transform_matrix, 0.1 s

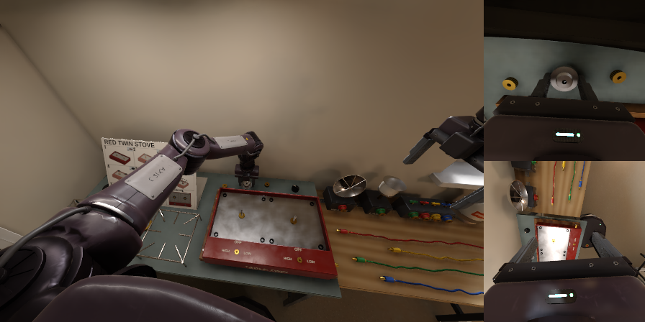R 489 -271 417, 0 0 -100, -90 -44 0, 110. L 621 195 16, 0 0 -100, 25 -97 0, 54. Base. Camera 133 29 693, 66 26 -71, 36 -93 0
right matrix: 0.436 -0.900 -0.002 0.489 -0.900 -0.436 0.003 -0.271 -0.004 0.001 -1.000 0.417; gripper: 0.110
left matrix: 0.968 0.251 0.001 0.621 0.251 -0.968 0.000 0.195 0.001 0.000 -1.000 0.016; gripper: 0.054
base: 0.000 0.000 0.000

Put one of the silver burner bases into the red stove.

right matrix: 0.436 -0.900 -0.002 0.489 -0.900 -0.436 0.003 -0.271 -0.004 0.000 -1.000 0.417
left matrix: 0.968 0.252 0.002 0.621 0.252 -0.968 0.000 0.194 0.002 0.000 -1.000 0.020; gripper: 0.043
